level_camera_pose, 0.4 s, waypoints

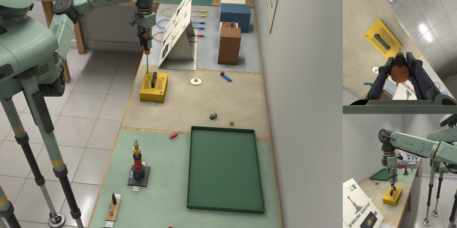R -109 820 1371, 0 100 0, -68 0 73, 30. Base. Camera 1038, 0 67 74, 100 0 0
R473705593500600500432500573030 B500500500

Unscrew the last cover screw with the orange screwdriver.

R473706593500600499400500510000
